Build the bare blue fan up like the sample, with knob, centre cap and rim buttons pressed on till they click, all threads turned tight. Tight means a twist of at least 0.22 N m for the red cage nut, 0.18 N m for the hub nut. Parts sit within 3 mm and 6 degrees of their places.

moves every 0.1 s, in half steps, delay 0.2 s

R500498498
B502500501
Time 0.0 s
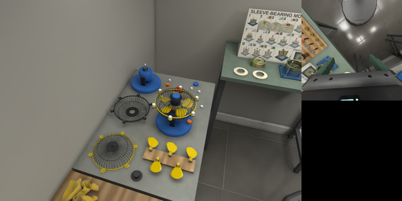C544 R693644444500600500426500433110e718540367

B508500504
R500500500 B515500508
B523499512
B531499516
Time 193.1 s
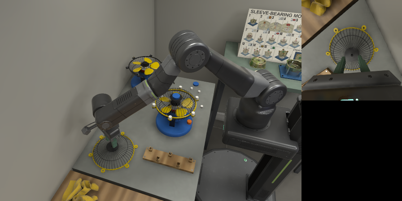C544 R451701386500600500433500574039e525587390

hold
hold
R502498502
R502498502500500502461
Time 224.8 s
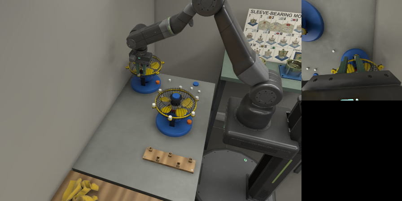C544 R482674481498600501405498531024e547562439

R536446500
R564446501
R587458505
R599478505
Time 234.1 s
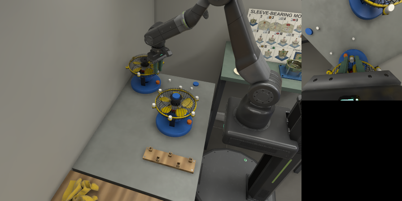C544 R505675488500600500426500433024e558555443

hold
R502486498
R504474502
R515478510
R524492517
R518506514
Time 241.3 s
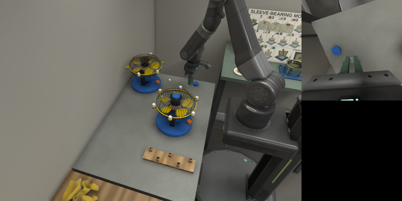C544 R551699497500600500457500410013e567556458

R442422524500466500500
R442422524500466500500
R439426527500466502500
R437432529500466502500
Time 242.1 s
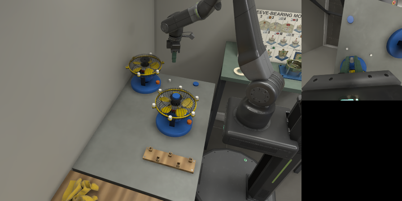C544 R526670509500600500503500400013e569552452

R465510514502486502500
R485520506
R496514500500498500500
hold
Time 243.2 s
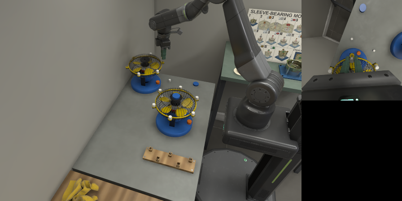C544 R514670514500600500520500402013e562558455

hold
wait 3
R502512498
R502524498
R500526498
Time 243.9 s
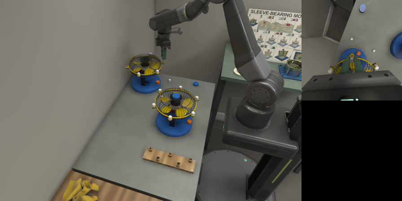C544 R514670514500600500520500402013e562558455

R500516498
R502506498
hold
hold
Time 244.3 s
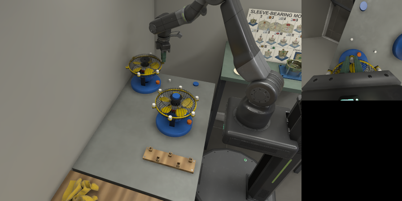C544 R514675514500600500520500402013e560560457

R502498498500500500511
hold
hold
hold
hold
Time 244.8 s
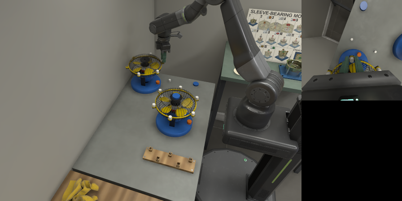C544 R514675514500600500520500402024e560560457

hold
R502486498
R500474500
R498478514
R497494526
R496508521
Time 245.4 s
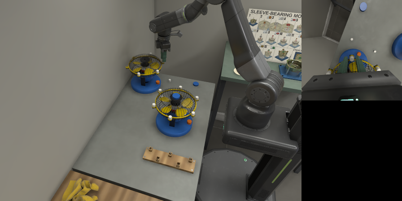C544 R514672515500600500520500402024e561559457

R501514506
R502508498
hold
hold
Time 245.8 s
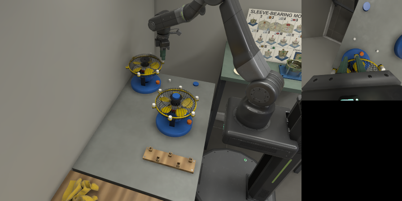C544 R513673518500600500521500402024e560561459

R502508498
R502516498
R502522498
R502528498
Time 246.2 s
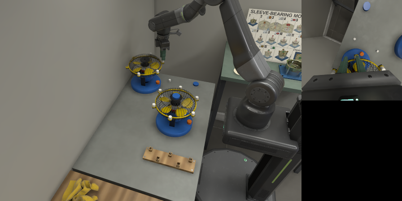C544 R513674518500600500520500402024e559561459

R502528498
hold
hold
R502506498502500498504
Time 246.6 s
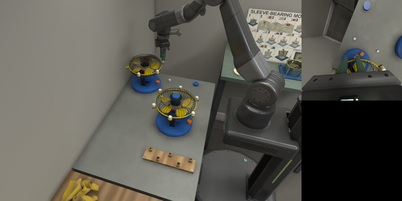C544 R513674518499600500521500402024e559561459

R504486496502500500500
R504470485502498502500
R507462471501498506500
R512474442498494514500
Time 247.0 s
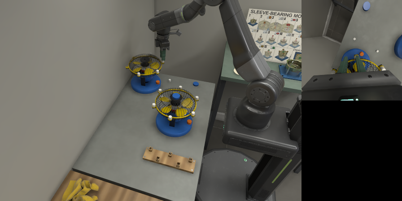C544 R513673518500600499521499402024e561560457

R517490416496492521500
R521502399494490523500
R519514397493490525500
R516540406491490527500
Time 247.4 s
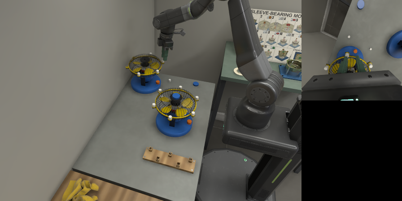C544 R516669504489599497525500403028e569551448

R513568418491490527500
R507588433490490523500
R498596446492490519500
R484596462495494513500
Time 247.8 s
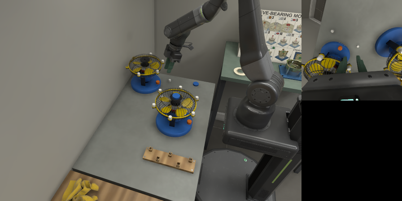C544 R519679485470595490532500405028e570550447

R473592477
R474572485
R483548490
R493520495500500502500
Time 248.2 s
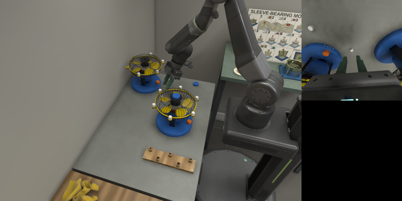C544 R514699478464592486535500406028e557561455

R500506498
hold
hold
hold
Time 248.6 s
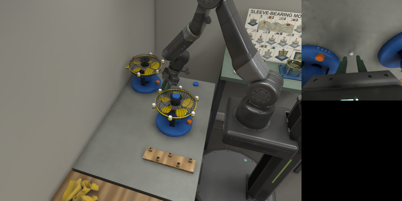C544 R513704478463592486536500407028e555563456

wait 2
R491520495
R483540492
R481542492
R485530496
R496516496
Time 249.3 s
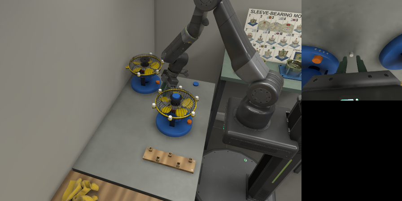C544 R510709477464592486535500407028e550568458

hold
R502498498
hold
R500498498500500500471
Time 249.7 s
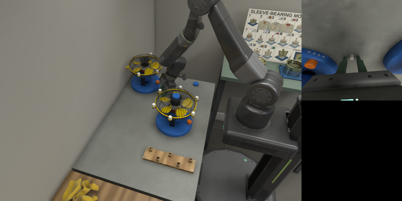C544 R509712476463592486535500406028e548569459

hold
hold
hold
hold
hold
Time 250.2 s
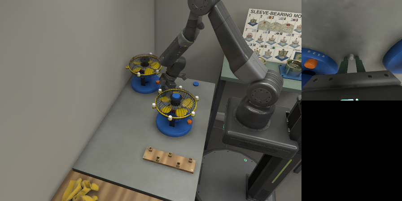C544 R509712476463592486535500406014e548569458

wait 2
R510472501
R519444506
R529420509
R534408512
R532400513
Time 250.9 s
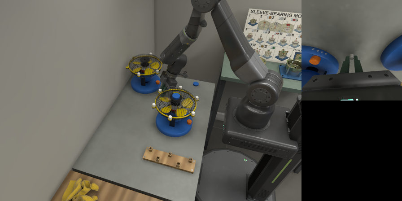C544 R511705477463592486535500406013e555562455

R522400514500502500500
R502400514500504500500
R484400516500508500500
R462408516500510500500
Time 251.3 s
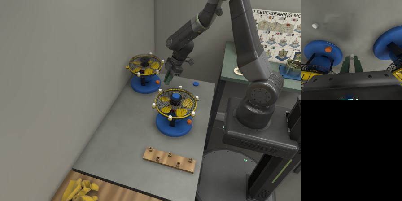C544 R517687480463592487535500406013e567552449

R442420520500510500500
R423442529500510500500
R411464534500512500500
R405484535500512500500
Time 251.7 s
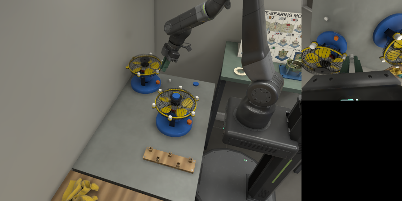C544 R509667484463592489529500404013e575546442

R403494535500510502500
R403500535500510502500
R403502537500510502500
R403500535500510502500
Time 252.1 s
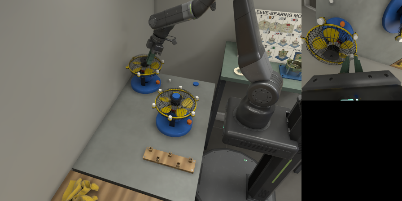C544 R487662492462592492520500402013e562554446

R405500535500510502500
R421506529502510502500
R440516523502508502500
R467524512
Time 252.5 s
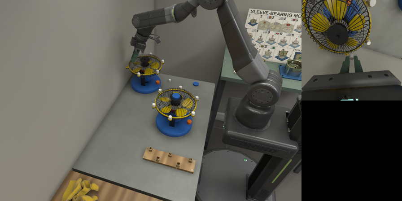C544 R468663499462592494514499401013e552562450

R488530503
R500520498500500500500
hold
hold
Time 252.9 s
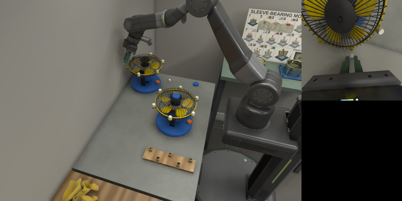C544 R460669503461592496510500401013e545569452

hold
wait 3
R502512500
R500524500
R500524500
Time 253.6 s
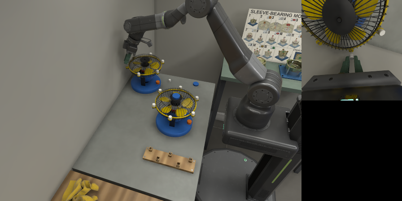C544 R460670503461592496510500401013e544569453

R502514498
R504506498
hold
R502500498
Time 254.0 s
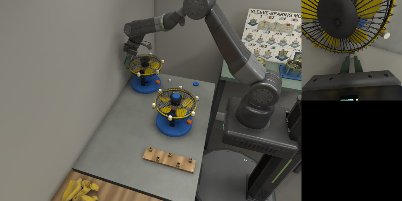C544 R459674503461592496510500401013e543571453

hold
R502500498500500500511
hold
hold
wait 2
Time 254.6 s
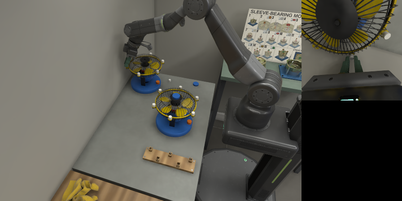C544 R459674503461592496510500401013e543571453

hold
R502484498
R502474496
R500478482
R501492470
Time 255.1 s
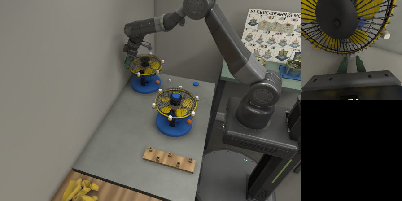C544 R459672503461592496510500401024e544570453

R499506476
R501512490
R502510498
hold
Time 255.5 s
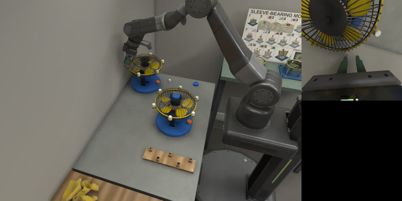C544 R459671499461592496510500401024e544569451

hold
R500508498
R500514498
R498522498
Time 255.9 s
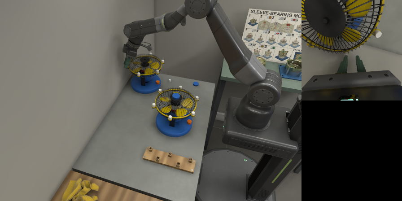C544 R459673498461592496510500401024e544569451

R498526498
R498526498
hold
hold
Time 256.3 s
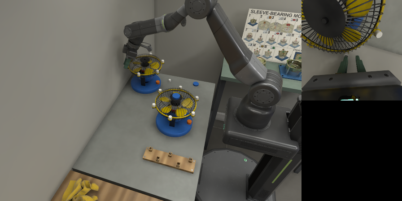C544 R459673498460592497510501401024e543570451

R498498498498500498504
R500472498
R512450503
R535440506498502500500
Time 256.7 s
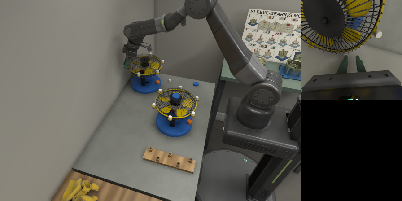C544 R458671499461592497510501400024e544569450

R566446513498506500500
R589460518500510500500
R603474521500510500500
R609484522500510500500
